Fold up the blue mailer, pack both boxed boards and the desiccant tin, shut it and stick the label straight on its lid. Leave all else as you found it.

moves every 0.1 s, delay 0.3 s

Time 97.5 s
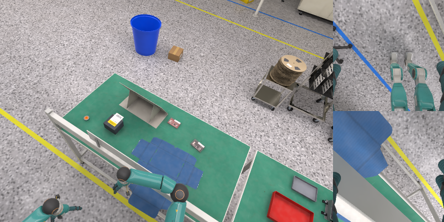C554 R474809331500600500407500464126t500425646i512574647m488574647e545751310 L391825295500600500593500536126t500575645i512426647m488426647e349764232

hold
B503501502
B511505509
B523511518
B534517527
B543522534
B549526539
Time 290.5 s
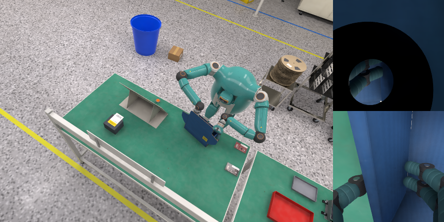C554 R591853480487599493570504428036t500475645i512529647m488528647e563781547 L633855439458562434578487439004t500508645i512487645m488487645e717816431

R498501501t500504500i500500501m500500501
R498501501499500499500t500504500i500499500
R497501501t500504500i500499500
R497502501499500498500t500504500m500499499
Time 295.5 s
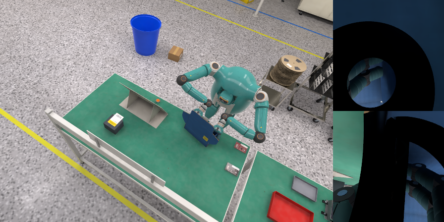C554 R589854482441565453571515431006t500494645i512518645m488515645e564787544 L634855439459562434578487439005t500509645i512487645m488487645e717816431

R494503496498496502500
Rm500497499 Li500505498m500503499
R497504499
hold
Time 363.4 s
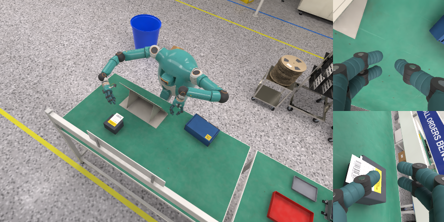C554 R426816495543530415470416455024t500479645i512520647m488521647e426801616 L552812475489598484598508483016t500517646i512484646m488484647e633761482

hold
hold
hold
hold
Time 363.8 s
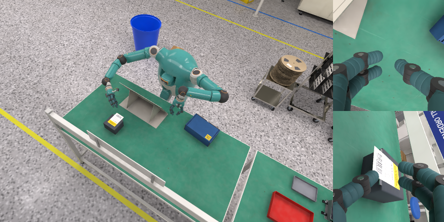C554 R428829499542527414473413459025t500478645i512521646m488521647e428811619 L552812475489598485598508483016t500517646i512484646m488484647e633761482

hold
hold
R500499500
hold
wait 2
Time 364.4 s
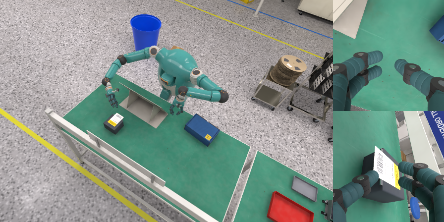C554 R428829499542527414472413459025t500478645i512521646m488521647e428811619 L552812475489598484598508483016t500517646i512484646m488484647e633761482

R505512490t500501500i500499500m500499500
R511523480
R514524476
R513518478
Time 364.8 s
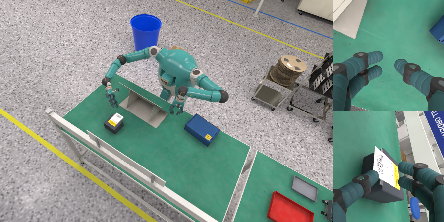C554 R428831497542527414473413459025t500478645i512521646m488521647e429812617 L552812475489598484598508483016t500517646i512484646m488484647e633761482

R512513480
R510509482
R508505484
R507504487
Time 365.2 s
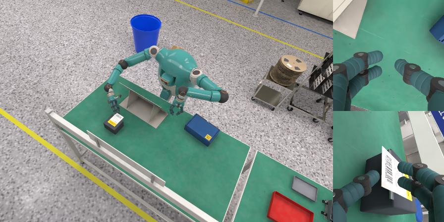C554 R434839487543527414472413459023t500479645i512520646m488520647e432817608 L552812475489598484598508483016t500517646i512484646m488484647e633761482

R504502493
hold
R500500500
hold
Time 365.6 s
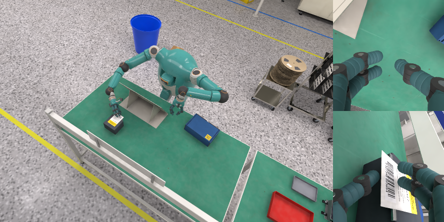C554 R436841482542527414472413459023t500479645i512520646m488520647e435818603 L552812475489598484598508483016t500517646i512484646m488484647e633761482

Rt500504500i500496500m500496500
Rm500495500
Rt500505500i500495500m500495500
Rt500505500i500495500m500495500
Rt500505500i500495500m500495500
Rt500505500i500495500m500499500
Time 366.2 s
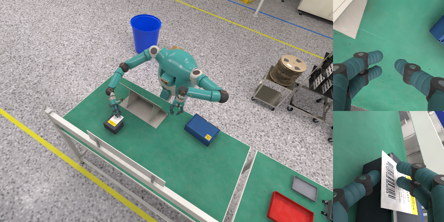C554 R436841482542527414472413459017t500482645i512517646m488516647e435818602 L552812475489598484598508483016t500517646i512484646m488484647e633761482

Rt500505500i500495500
Rt500505500i500495500
Rt500505500i500495500
Rt500504500i500495500
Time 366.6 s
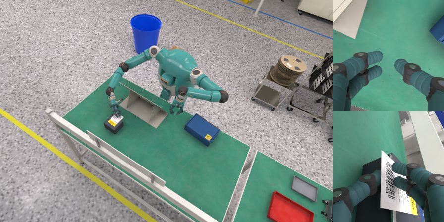C554 R436841482542527414472413459007t500488645i512511647m488514647e435818602 L552812475489598484598508483016t500517646i512484646m488484647e633761482

Rt500502499i500499499m500496499
Rt500504498i500497498m500493498
Rt500507496i500496497m500491497
Ri500495498
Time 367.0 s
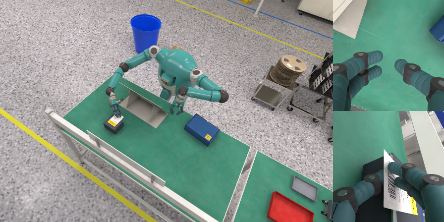C554 R436841482542527414472413459001t500493646i512507647m488515647e435818603 L552812475489598484598508483016t500517646i512484646m488484647e633761482

Rt500507496i500495498m500491497
Rt500508495i500494497m500491496
Rt500509495i500493497m500490496
Rm500489496
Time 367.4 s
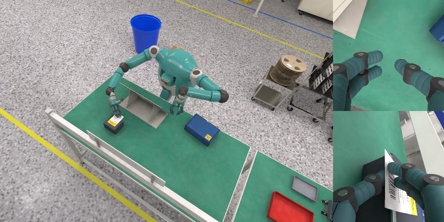C554 R436841481542527414472413459000t500494645i512506646m488514647e435818602 L552812475489598484598508483016t500517646i512484646m488484647e633761482

R499500501i500493497m500490496
R499498500
R499497500
R498497499i500492497
